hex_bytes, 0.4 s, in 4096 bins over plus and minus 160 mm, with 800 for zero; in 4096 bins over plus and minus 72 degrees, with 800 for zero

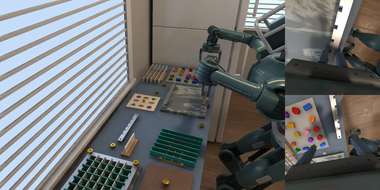R 448 643 1535, 0 100 1, 94 0 -34, 110. L 364 725 1237, -4 100 1, 95 4 -30, 22. Base. Camera 799, -1 51 86, 100 1 0

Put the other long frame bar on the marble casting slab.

800800800800800800000816809821800800800E97800800800
